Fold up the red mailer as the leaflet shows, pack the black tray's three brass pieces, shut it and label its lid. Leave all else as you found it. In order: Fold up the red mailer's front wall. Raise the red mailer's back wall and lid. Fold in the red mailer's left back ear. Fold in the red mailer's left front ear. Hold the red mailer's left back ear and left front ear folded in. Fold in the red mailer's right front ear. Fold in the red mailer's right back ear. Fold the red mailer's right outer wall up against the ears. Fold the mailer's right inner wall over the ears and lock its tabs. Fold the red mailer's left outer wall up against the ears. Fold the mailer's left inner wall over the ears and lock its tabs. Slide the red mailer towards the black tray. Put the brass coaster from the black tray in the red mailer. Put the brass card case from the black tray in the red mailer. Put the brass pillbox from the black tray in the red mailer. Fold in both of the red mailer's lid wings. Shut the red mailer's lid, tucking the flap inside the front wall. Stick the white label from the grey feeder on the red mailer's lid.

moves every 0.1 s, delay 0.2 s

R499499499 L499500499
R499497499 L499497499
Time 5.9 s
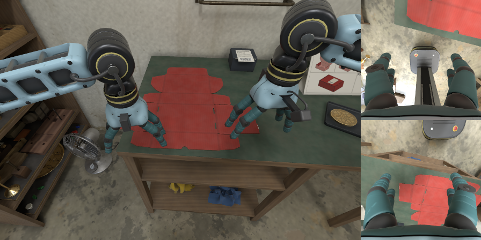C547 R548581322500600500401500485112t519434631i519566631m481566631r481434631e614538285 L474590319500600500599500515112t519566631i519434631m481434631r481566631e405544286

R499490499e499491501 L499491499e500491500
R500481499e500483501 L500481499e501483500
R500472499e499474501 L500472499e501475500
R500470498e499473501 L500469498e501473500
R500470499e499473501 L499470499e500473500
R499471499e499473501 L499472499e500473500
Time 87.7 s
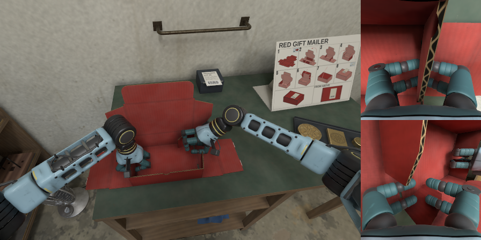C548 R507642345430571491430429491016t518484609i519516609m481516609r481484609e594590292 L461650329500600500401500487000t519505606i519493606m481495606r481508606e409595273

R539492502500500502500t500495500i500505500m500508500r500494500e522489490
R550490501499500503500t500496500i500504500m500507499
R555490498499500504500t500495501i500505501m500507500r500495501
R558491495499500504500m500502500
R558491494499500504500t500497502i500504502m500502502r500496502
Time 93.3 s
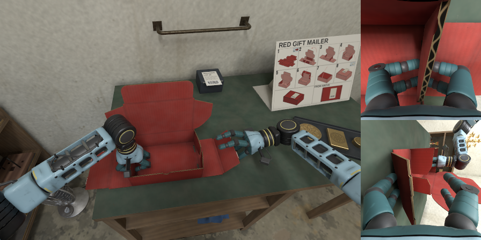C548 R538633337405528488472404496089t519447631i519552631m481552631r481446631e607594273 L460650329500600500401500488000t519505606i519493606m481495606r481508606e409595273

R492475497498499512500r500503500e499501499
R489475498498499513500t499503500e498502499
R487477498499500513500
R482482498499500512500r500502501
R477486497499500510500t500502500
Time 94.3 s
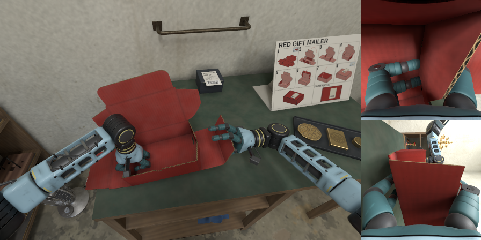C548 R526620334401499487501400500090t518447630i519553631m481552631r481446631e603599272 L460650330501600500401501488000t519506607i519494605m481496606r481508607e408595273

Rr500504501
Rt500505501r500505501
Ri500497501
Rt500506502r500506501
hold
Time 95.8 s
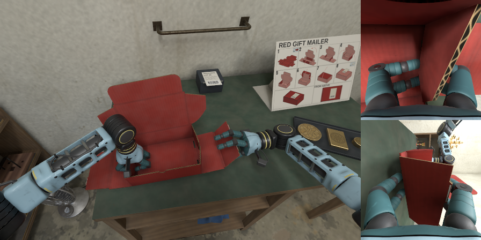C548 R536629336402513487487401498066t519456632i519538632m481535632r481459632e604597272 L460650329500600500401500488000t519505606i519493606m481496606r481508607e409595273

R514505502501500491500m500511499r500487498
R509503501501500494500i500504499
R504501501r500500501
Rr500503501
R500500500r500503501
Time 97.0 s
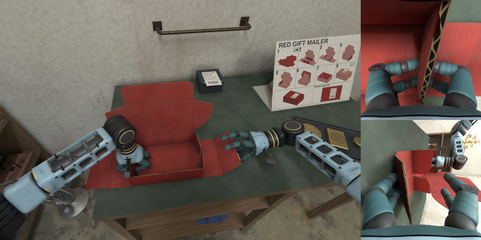C548 R542633336405527487473404496087t519448631i519552631m481552631r481448631e608594272 L460651329500600501401500487000t519505606i519493606m481495606r481508606e409595273

R495487500499500507500
R496482500499500508500
R494480500499500509500
R492478499499500509500r500502500
R491478499499500509500e501500499
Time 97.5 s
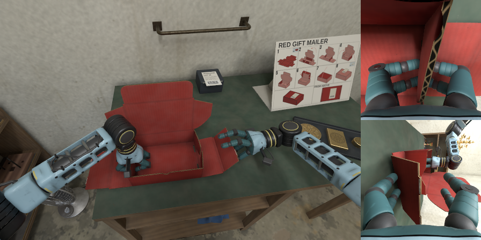C548 R539629336403521487479402497089t519447631i519552631m481552631r481447631e607595272 L460651330500600501401500487000t519505606i519493606m481495606r481508606e409595273

R492484499499500507500
Rt500502500r500503500
hold
hold
hold
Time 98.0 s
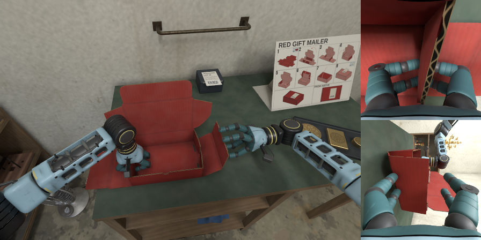C548 R537621336401511487489401498088t519447631i519552631m481552631r481447631e607594271 L460650330500600501401500488000t519505606i519493606m481495606r481508606e409595273

R494495500499500502500t499501500r500502501
R490490499499500504500
R485487499499500506500
R483489498499500506500
R481492498499500506500t501500500
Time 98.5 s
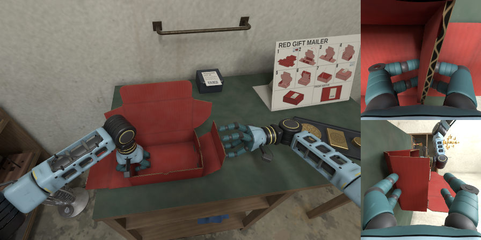C548 R535620335401509487491400499087t518449631i519552631m481552631r481448631e607595271 L460650330500600501401500488000t519505606i519493606m481495606r481508606e409595273

R481495498499500506500
R481498498500500505500r500501500
R483502498500500504500t500499500
R484508498500500504500
R486512499499500503500r500497500
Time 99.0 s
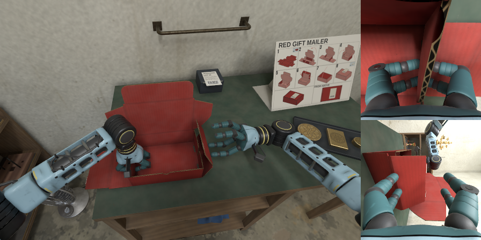C548 R528616335401500487500400500087t519449631i519552631m481552631r481450631e605598271 L460651330500600501401500488000t519505606i519493606m481495606r481508606e409595273

R490510499
R494507500r500492499
Rr500487499
Rr500484498
Rr500482498
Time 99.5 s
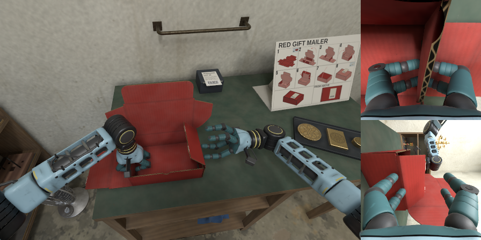C548 R524619334401496487504400500088t519448631i519552631m481552631r481459632e601601271 L460651330500600501401500488000t519505606i519493606m481495606r481508606e409595273

Rr500479497
R500503501499502500500t500503500i500497500m500497500r500492499
R500506501499506500500t500508501i500489501m500490501r500502500
R500508500499510501500t500516500i500477500m500477500r500517497
R500507500500512501500t500526498i500461495m500462495r500533493
R500505499500511501500t500498499i500504499m500504499r500491499e502506479
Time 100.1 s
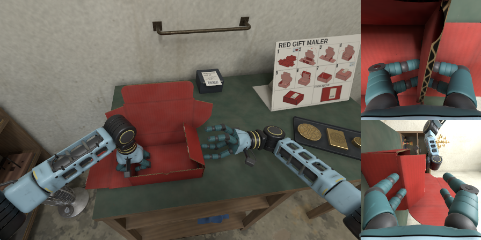C548 R524620334401496489504400500082t519451631i519549631m481549632r481459632e601601270 L460651330500600501401500488000t519505606i519493606m481495606r481508606e409595273

Rt500489500
Rt500482500
Rt500484500
Rt500490499
hold
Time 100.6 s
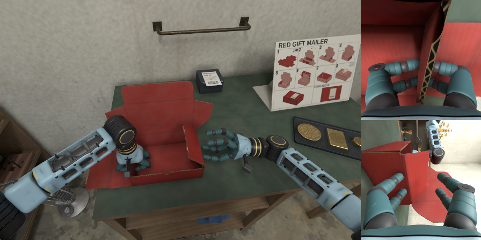C548 R524622334400495502505400500071t519455631i519542631m481543631r481458631e602603264 L460651330500600501401500488000t519505606i519493606m481495606r481508606e409595273

Rt500498499
Rt500498500i500499500m500499500r500502500
R498501501500498499500t500506501i500498500m500497500r500503500
R497503501500493498500t500507501i500497498m500497498r500503498
R494504502500489497500t500512496i500496495m500495495r500504495
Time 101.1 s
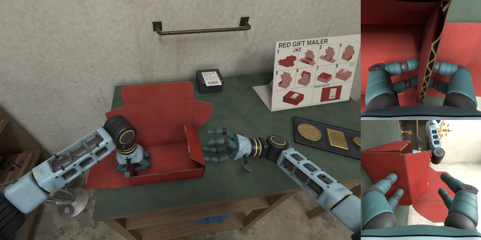C548 R524622334400495502505400500083t519446630i519546631m481546631r481454631e602603264 L460651330500600501401500488000t519505606i519493606m481495606r481508606e409595273

R492505502500487496500t500506501i500492500m500492501r500509499
R490504501501490494500t500514500i500479492m500479493r500521491
R488505500501494490500t500523500i500467485m500467486r500533484
R488505499502498487500t500523498i500471484m500471485r500528484
R488506499502500486500t500522495i500477484m500477484r500522484
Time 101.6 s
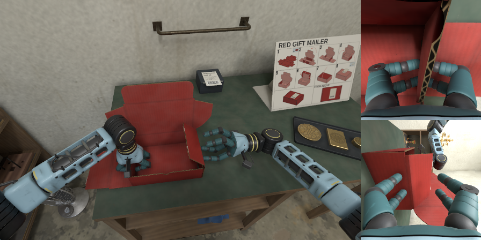C548 R522623334401500489500400500062t519458630i519536628m481536629r481465628e599603271 L460651330500600501401500488000t519505606i519493606m481495606r481508606e409595273

R489507499502500486500t500510493i500491484m500491482r500508485
R489507499502500486500t500490485i500517497m500517496r500483498
R491507499502500485500t500488479i500522502m500521500r500480502
R492507499502501485500t500487481i500518503m500517502r500484503
R493507499502501483500t500493488i500509502m500509501r500491502
